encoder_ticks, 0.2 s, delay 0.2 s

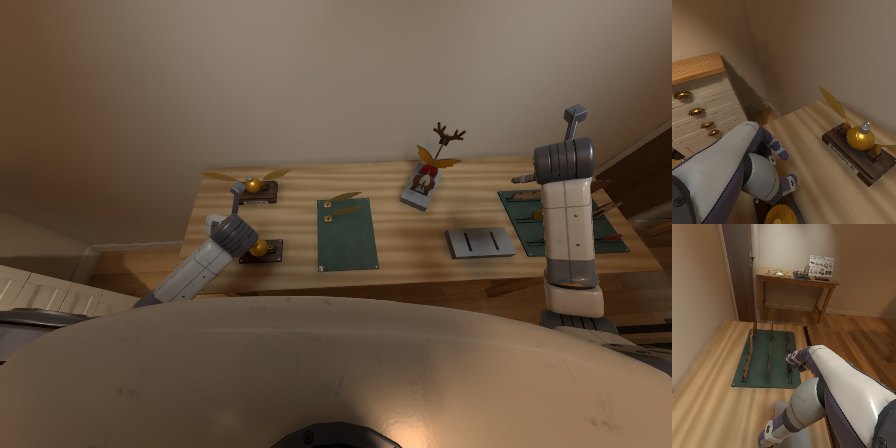R joints 11 36 4 114 -6 -108 104, 498 -503 257, 47 -10 -87, -22 -98 -1, 96, tips 15 -12 123, 21 106 124, 4 106 125, -13 107 122, -28 104 102. L joints -6 38 -26 127 -16 -100 128, 419 317 127, 48 -4 -88, -8 -100 0, 12, tips 15 -27 124, 15 -66 125, 6 -44 74, -10 -40 66, -21 -39 60. Torso joints 832. Base. Head 3 62. Camera 114 -1 718, 47 3 -88, 5 -100 0
2177,2462,2089,3350,1981,820,3236,96,15,-12,123,21,106,124,4,106,125,-13,107,122,-28,104,102,1975,2475,1750,3490,1865,914,3499,12,15,-27,124,15,-66,125,6,-44,74,-10,-40,66,-21,-39,60,832,0,0,2048,2083,2752

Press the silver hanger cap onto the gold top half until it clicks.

2178,2461,2087,3349,1980,819,3237,96,15,-12,123,21,106,124,4,106,125,-13,107,122,-28,104,102,1975,2475,1751,3489,1866,914,3499,12,15,-27,124,15,-66,125,6,-43,74,-10,-41,66,-21,-39,60,832,-10,94,1912,2082,2751
